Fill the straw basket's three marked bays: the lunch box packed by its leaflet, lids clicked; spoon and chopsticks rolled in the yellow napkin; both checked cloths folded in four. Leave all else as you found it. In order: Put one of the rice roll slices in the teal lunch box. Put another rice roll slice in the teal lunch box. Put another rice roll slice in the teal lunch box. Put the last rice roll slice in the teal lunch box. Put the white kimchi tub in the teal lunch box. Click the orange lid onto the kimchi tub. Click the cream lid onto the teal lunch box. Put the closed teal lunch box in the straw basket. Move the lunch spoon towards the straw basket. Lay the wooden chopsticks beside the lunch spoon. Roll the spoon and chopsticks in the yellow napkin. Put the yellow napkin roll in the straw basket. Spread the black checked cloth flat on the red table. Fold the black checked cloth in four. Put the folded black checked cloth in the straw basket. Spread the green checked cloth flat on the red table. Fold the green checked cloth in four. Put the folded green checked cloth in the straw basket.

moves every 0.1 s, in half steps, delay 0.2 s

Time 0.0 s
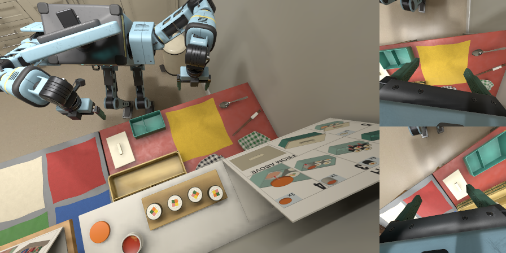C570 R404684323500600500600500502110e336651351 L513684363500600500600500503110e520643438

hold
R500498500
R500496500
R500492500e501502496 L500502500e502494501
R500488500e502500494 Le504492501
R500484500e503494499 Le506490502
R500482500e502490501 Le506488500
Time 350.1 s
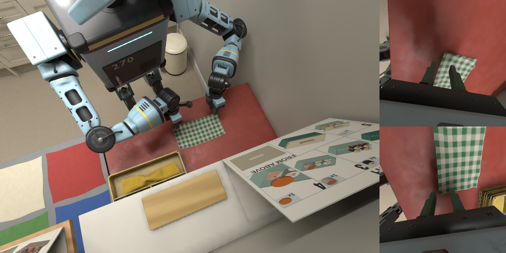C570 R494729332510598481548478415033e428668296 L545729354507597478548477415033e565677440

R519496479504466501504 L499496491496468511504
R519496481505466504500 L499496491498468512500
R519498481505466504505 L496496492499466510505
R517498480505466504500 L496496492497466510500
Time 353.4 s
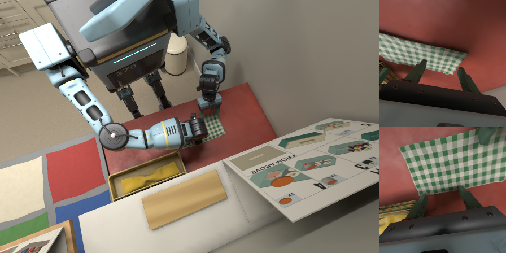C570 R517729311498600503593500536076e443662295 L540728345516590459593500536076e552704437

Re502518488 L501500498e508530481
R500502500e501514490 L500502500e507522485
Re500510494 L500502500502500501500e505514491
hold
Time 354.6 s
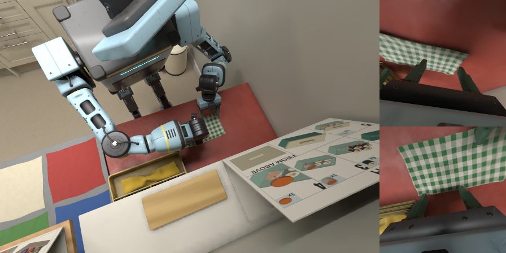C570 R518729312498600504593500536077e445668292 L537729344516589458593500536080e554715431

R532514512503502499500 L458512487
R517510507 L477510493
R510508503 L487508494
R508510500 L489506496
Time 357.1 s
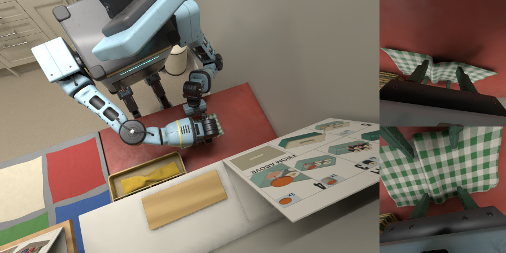C570 R530738316498600506594500534068e455673304 L523738339517587454594499534067e545722427

R498508499500500500491 L500504500499500502492
hold
hold
R501508498
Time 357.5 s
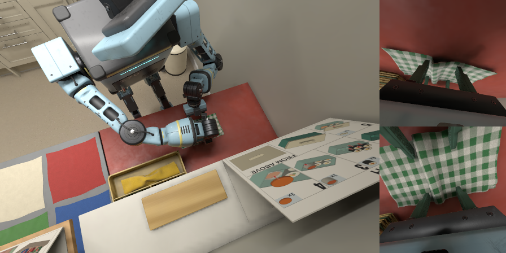C570 R529738317497600506594500535056e455673304 L523738339517587454594500535063e545722428

R501508498500500500490 L499504497502500501490
R501508498500500500490 L499504497502500501490
hold
L500504500
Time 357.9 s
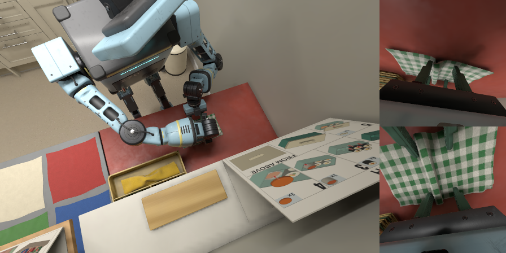C570 R530738317498600506594500535046e455673304 L523738339517587454594499535046e545722427

R498508499502500501492 L500504500499500502492
hold
hold
hold
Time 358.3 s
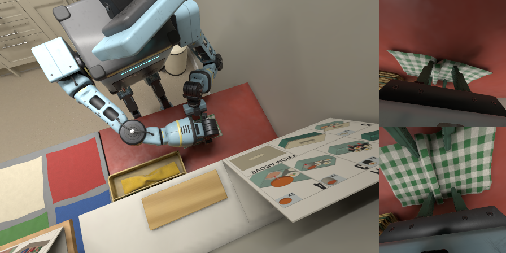C570 R530738317498600506594500535039e455673304 L523738339517587454594500535039e545722427

R500508500500502500490 L500504500502500501490
hold
hold
hold
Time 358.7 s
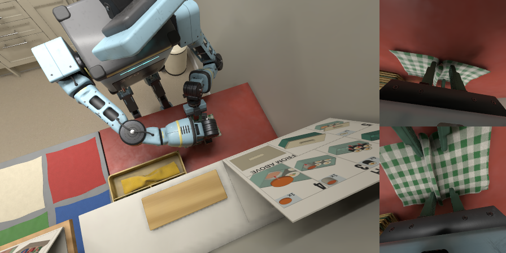C570 R530738317498600506594500534029e455673304 L523738339517587454594499535029e545722427

R499508497500500500490 L498504499499500502490
R499508497500500500490 L498504499499500502490
hold
hold
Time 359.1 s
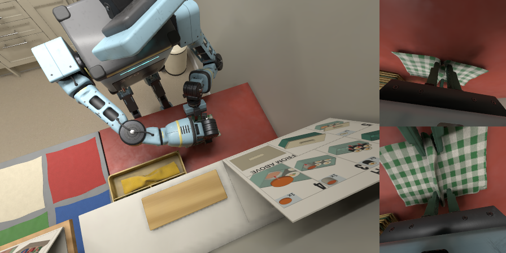C570 R530738317498600506594500534020e455673303 L523738339517587454594500535019e545722427

R498508499502500501492 L500504500502500501493
hold
R500508500
hold
R500508500500500500493 L500504500500500500493
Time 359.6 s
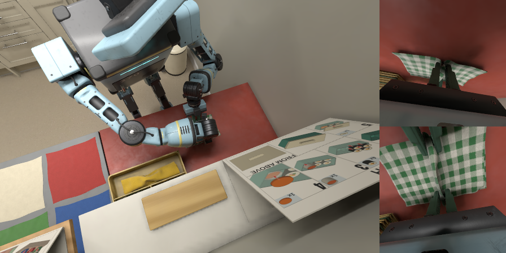C570 R529738316498600507594500534014e455673303 L523738339517587454594500535014e545722427

R500508500500500500493 L500504500500500500493
hold
hold
hold
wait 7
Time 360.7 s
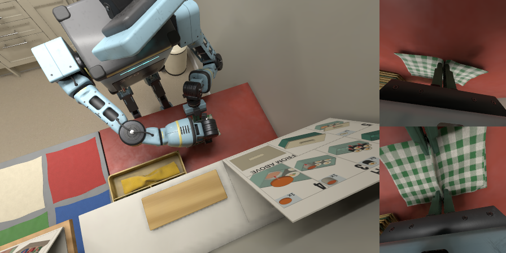C570 R530738317498600507594500534007e455673303 L523738339517587454594500535005e545722428

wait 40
R500494494 L501492496502502501500
R499482489500502500500 L502478492504502501500
R500472487 L504470489504502501500
R497470489500502500500 L502470488502504501500
R494466486503508499500 L502466488503508499500
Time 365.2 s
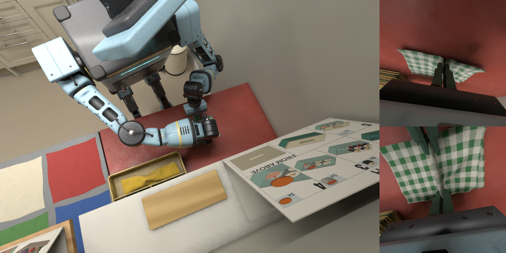C570 R529736315498600507594500533005e455672302 L523735338516588455594500534005e545722425

R493460481503512497500 L500460485503512497500
R493458477503514497500 L501458482503512497500e519482453
R492462479503512497500 L501462482505512497500e526474456
R495476488503508499500 L501478490e519480472
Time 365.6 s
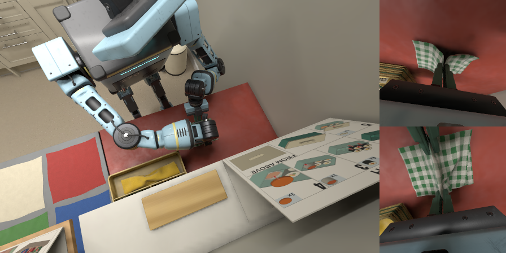C570 R528728312500600508596498527005e452668299 L523727335514588456596498527005e547721417

hold
L499502502500502500500
hold
L500500500
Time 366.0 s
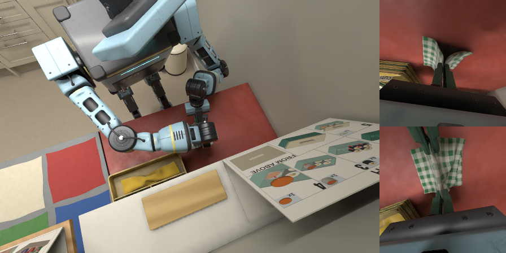C570 R527723309502600509597496522005e450666296 L523723333513589457597497523005e551717411

R499498497500502500500 L501496498
R492482491501512496500 L503482490501512496500e522478484
R484462483504524493500 L503464482502524492500e542456471
R480454477505528491500 L504456480501530490500e547446469
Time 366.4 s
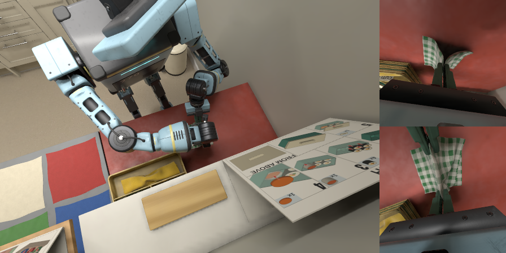C570 R527723309502600509598496521005e450666296 L523722333513589456598496521005e551717411

R480456477505530491500 L502458480501530490500e544444472
R481456480507530492500 L505458478502530492500e540440473
R483458480507528492500 L506458481502528492500e534442477
R490476486504516495500 L504476489502518494500e521464488
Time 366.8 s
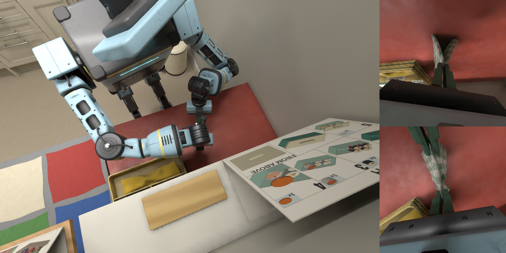C570 R523713304511599511599489498005e441663288 L524713328510589455599489499005e560706404

hold
hold
hold
hold
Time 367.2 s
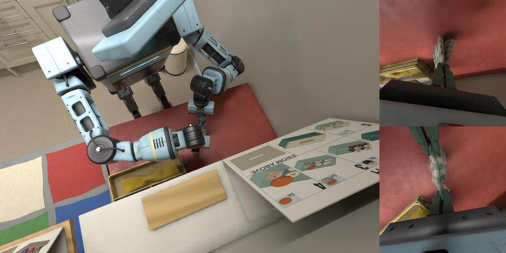C570 R521708302516598512598486488005e436661285 L525708326507589455598486488005e565698401

hold
hold
hold
hold
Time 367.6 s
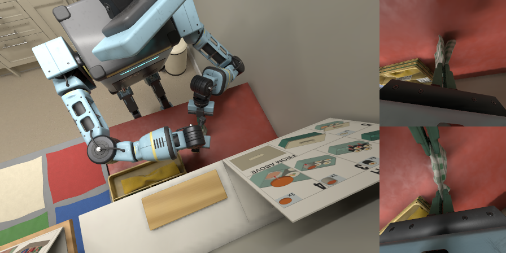C570 R521708302516598512598486489005e436661285 L525708326507589455598486488005e565698401

hold
R500500500500502500500
hold
L500498500
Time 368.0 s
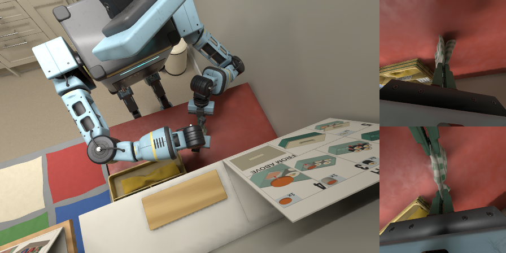C570 R521709302516598512598486488005e436661285 L525708326507589455598486488005e565698401

hold
L500500500
hold
hold
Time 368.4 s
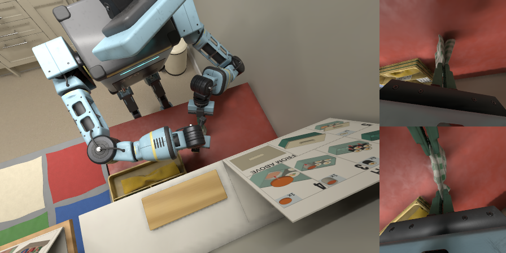C570 R521709302516598512598486488005e436661285 L525708326507589455598486488005e565698401

hold
hold
hold
hold
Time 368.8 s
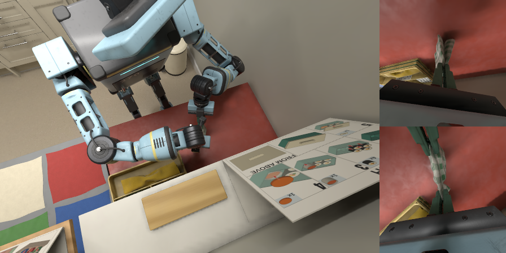C570 R521709302516598512598486488005e436661285 L525708326507589455598486488005e565698401

hold
hold
R491490495497514495500 L499490489497514495500
R480480492497528491500 L500482479497528489500
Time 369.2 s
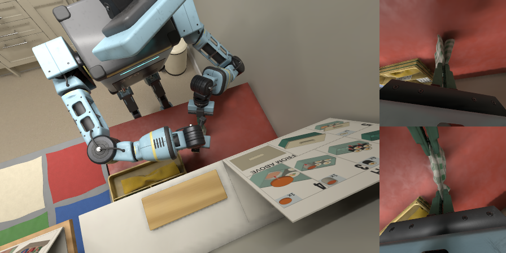C570 R521709302516598512598486488005e436661285 L525708326507589455598486488005e565698401

R474476490495532488500 L499478477496532486500
R474478488495532488500 L497478476495532488500
R476478489495534488500 L499478477495532488500
R476478490497534489500 L501476477495534488500
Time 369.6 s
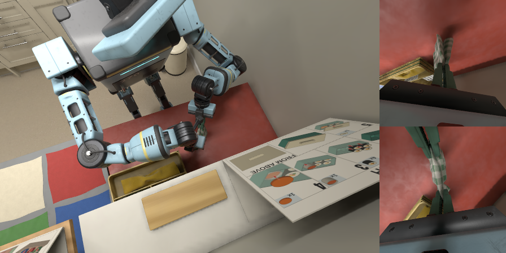C570 R517704300525597505593478469005e430660281 L525704322505587452593478470005e566695399

R476478490497532489500 L499478477495534488500
R474478488495532488500 L499478477496532486500
R474478488495532488500 L499478477496532486500
R473478485495532488500 L498478474493532487500
